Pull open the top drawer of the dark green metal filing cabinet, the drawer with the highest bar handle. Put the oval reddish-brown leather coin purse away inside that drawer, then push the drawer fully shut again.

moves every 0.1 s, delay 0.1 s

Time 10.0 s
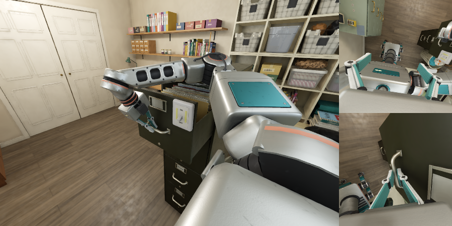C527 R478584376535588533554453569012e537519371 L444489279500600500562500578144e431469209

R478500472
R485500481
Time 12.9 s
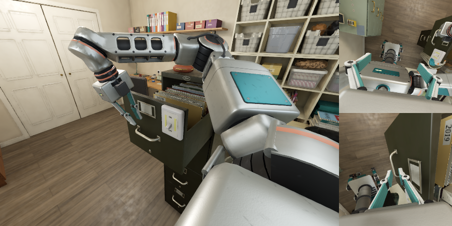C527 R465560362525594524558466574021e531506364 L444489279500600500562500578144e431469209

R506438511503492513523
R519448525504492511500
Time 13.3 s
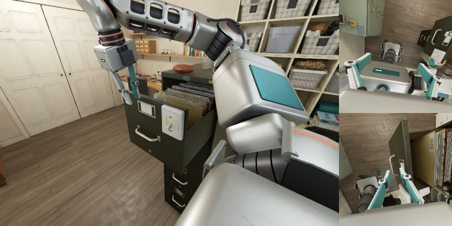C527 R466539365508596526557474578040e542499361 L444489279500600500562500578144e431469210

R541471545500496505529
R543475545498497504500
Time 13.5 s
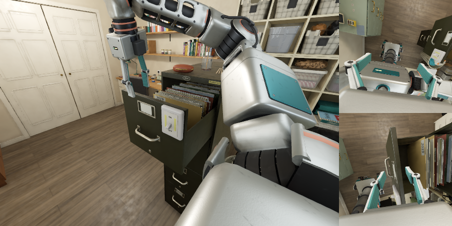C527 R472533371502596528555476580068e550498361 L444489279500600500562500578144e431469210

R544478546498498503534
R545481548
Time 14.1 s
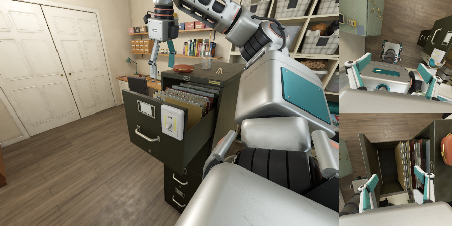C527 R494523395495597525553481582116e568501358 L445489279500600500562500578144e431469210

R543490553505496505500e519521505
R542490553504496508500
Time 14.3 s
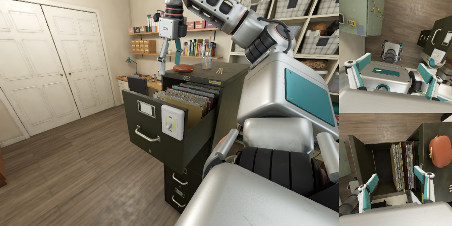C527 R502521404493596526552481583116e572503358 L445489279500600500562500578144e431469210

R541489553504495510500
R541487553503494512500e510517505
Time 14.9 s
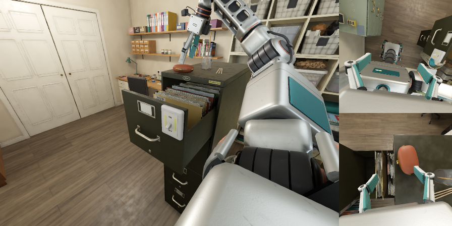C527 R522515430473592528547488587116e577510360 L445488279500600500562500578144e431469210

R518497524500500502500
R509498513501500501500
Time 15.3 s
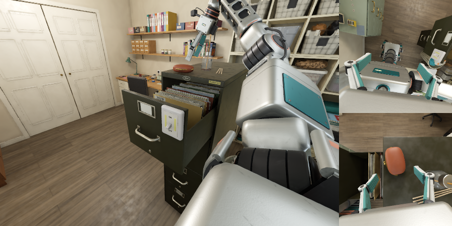C527 R530514440468591526546491588116e572507361 L444489279500600500562500578144e431469210

hold
hold
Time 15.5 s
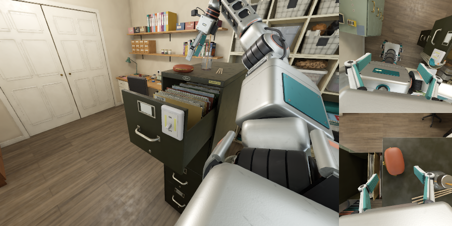C527 R530514440468591527546491588116e572507361 L445489279500600500562500578144e431469209

R500500500
R498503503498500500500
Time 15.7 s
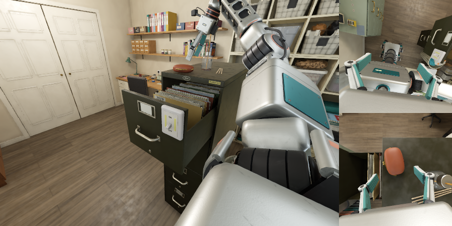C527 R530514440468591527546490588116e572507361 L444489279500600500562500578144e431469210

R496508506496500500500
R492519510494500500500
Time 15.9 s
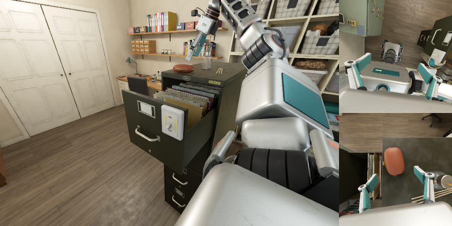C527 R530514441468591526546491588116e571507361 L445489279500600500562500578144e431469210

R489529511494500499500
R489532511
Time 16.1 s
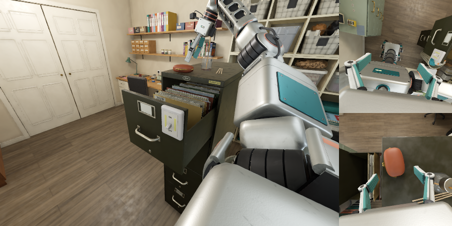C527 R529517442468592522546495589116e568506362 L445489279500600500562500578144e431469210

R490530508498500500500
R493524506
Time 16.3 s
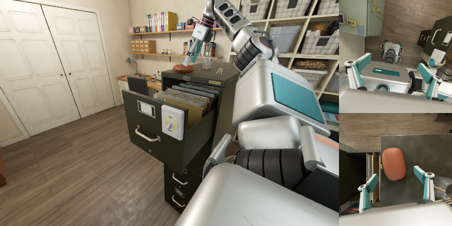C527 R527523444469593520546496589116e566508363 L445489279500600500562500578144e431469209

R494517503
R496510502
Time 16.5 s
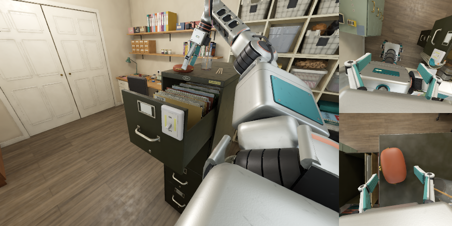C527 R525527445468593520546497589116e567511364 L445489279500600500562500578144e431469209

hold
hold
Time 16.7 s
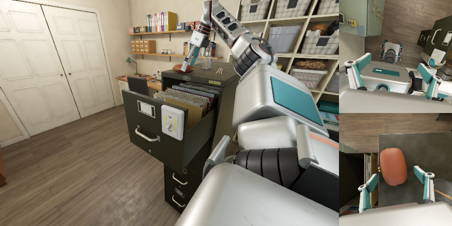C527 R525528445468593520546497589116e568513365 L444489279500600500562500578144e431469210

R500501500500500500460
R501500500500500500460
R500500500500500500460
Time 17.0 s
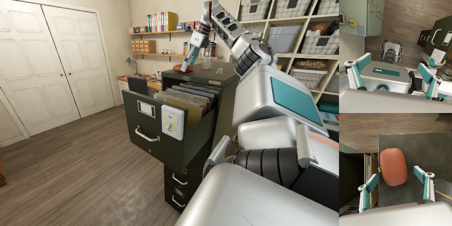C527 R525529445468593520546497589116e568513365 L444489279500600500562500578144e431469210

R500500500500500500460
R500500500500500500460
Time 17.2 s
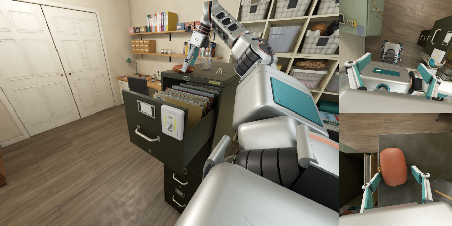C527 R525529445468593520546497589090e568513365 L444489279500600500562500578144e431469210

R500500500500500500490
R500500500500500500490
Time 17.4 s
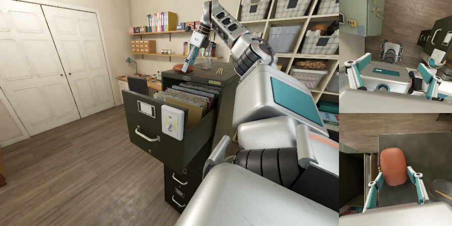C527 R525529445468593520546497589076e568513365 L444489279500600500562500578144e431469210

R500500500500500500490
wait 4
R500494498
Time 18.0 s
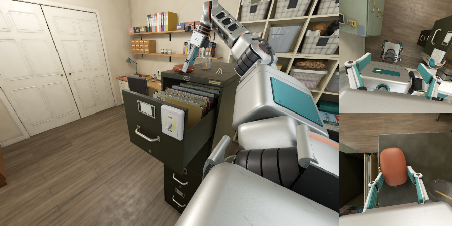C527 R525529445468593520546497589076e568513365 L445489279500600500562500578144e431469210

R499487494
R494477482500498498500
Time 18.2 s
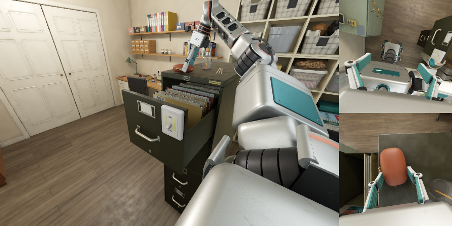C527 R525528445468593520546497589076e568513365 L445489279500600500562500578144e431469209

R487472468499495496500
R477476454498492493500
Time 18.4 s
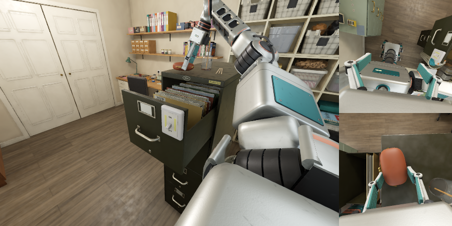C527 R524524442469593520545497589076e568511364 L445489279500600500562500578144e431469209

R470485446497490491500
R465494441496489489500
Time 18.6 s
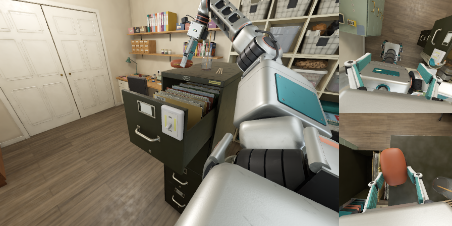C527 R520520434472594518541495591076e569508362 L445489279500600500562500578144e431469210

R463498440496488489500
R463501439495488489500
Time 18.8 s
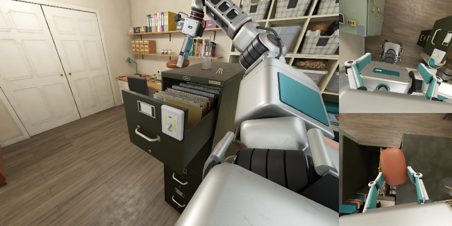C527 R514519425477596515535494594076e570507361 L445489279500600500562500578144e431469209

R462504439495487489500
R463512441495487489500
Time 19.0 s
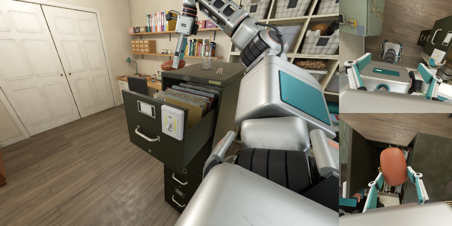C527 R508519414482598511528494596076e569505360 L445489279500600500562500578144e431469210

R463520444495488489500
R465528449495488490500
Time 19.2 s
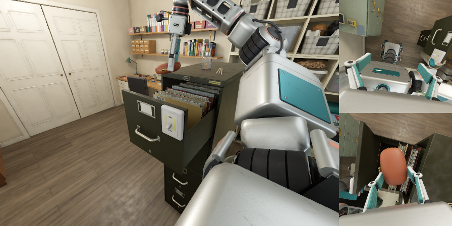C527 R501521405488599508520494598076e568503360 L445489279500600500562500578144e431469210

R469532456496489491500
R476528467497491493500
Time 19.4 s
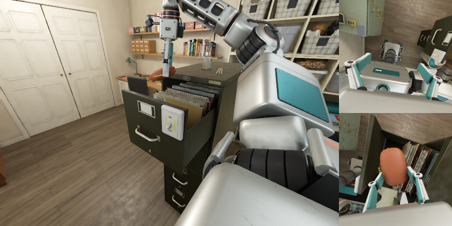C527 R496526396494600505513495599076e565502360 L445489279500600500562500578144e431469210

R483521478497494495500
R491512488
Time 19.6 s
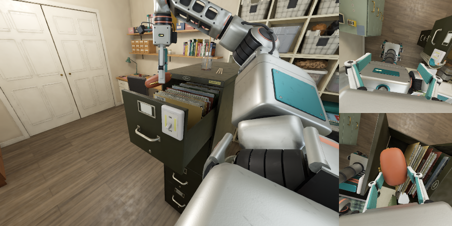C527 R492530391499600504508496600076e563503361 L445489279500600500562500578144e431469210

R496506494
hold
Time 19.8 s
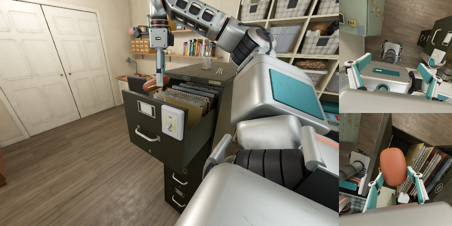C527 R490532389500600503506497600076e562503362 L445489279500600500562500578144e431469209

hold
hold
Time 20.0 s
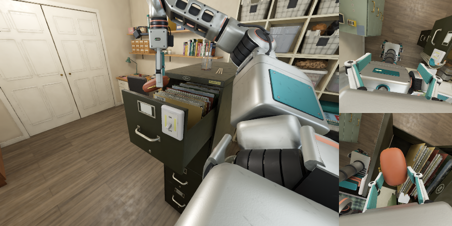C527 R490533389500600502506498600076e562504362 L444489279500600500562500578144e431469210

R500506501
R500514501
R500529501
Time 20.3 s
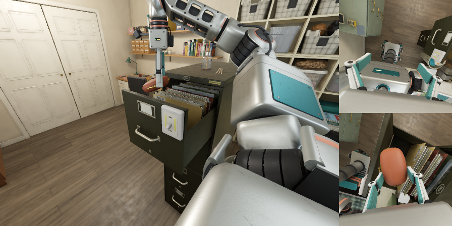C527 R490533389500600502506498600076e562504362 L444489279500600500562500578144e431469210

R500543501
R500555501e510540516
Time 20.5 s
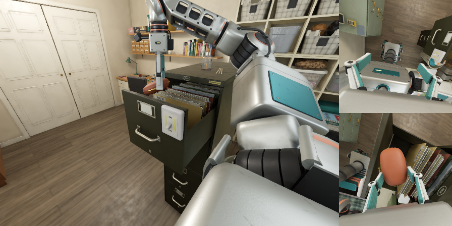C527 R490537389500600502506498600076e563507363 L444489279500600500562500578144e431469210

R500562501e512543515
R500565502
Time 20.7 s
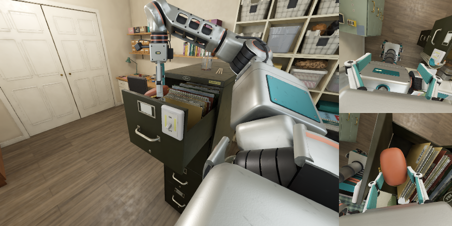C527 R490545389500600502506498600076e565513366 L444489279500600500562500578144e431469210

R500566502
R500566501
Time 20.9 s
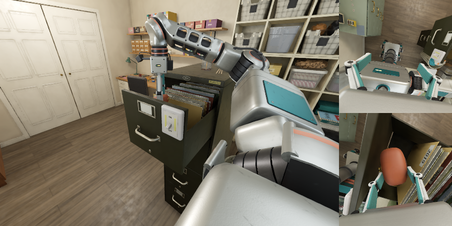C527 R490556389500600502506498600076e566520368 L445488279500600500562500578144e431469209

R500567501
R500567501
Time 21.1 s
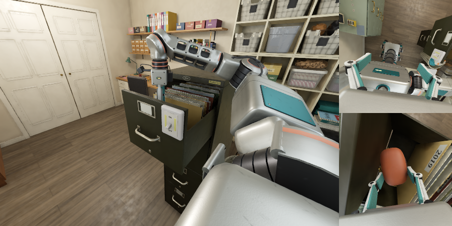C527 R490568390500600502506498600076e568526369 L445489279500600500562500578144e431469210

R500566501
R500563501
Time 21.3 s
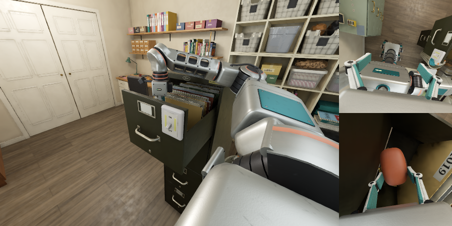C527 R490579390501600502506498600076e570531370 L445489279500600500562500578144e431469209

R500557501
R500546501
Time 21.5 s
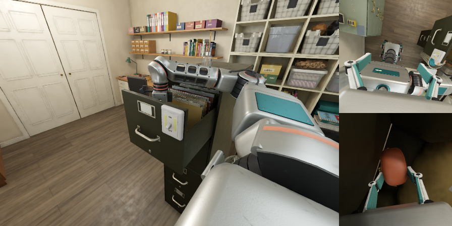C527 R490590390500600502506498600076e571535371 L445489279500600500562500578144e431469209

R500534501
R500524500
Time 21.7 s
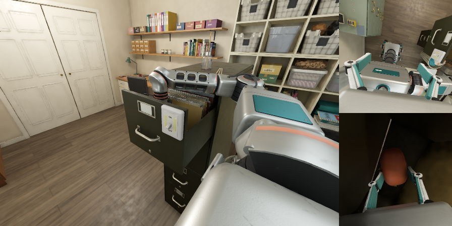C527 R490599390500600502506498600076e572539371 L445489279500600500562500578144e431469209

R501517500
R501511500
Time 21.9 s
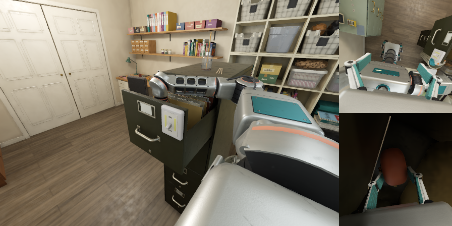C527 R490603391500600502506498600076e572540371 L444489279500600500562500578144e431469209

hold
R500509500
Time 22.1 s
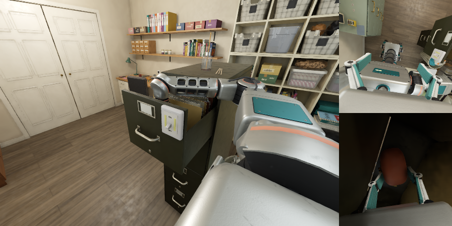C527 R490604391497600503507497600076e573541371 L445488279500600500562500578144e431469210

hold
hold
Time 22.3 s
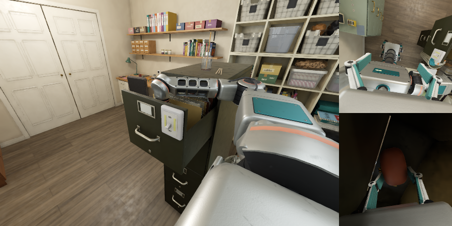C527 R490605391497600502506498600076e573541371 L445488279500600500562500578144e431469210

R500505500
R500500501500500500500 L499499501
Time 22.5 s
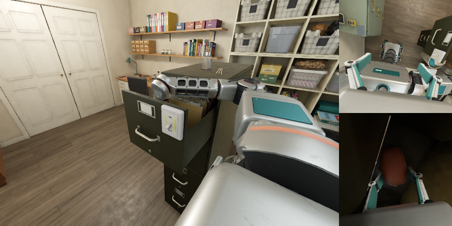C527 R490605391498600503507498600076e573541371 L444489279500600500562500578144e431469210

hold
hold
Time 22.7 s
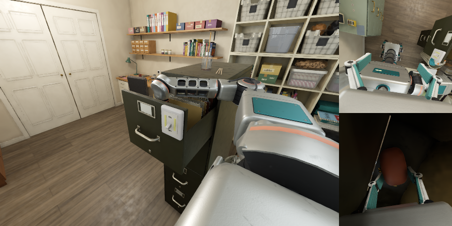C527 R490605391497600502506498600076e574541371 L444488279500600500562500578144e431469210

hold
R500500500500500500500 L500499500
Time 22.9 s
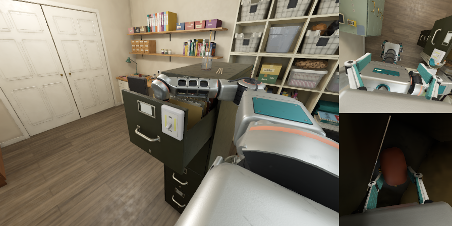C527 R490605391497600502506498600076e574541371 L444488279500600500562500578144e432469209

hold
hold
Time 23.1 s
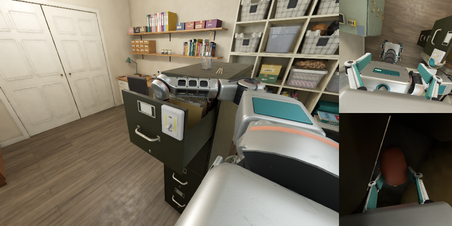C527 R490605391497600502506498600076e574541371 L444488279500600500562500578144e432469209

hold
R500500500500500500514
hold
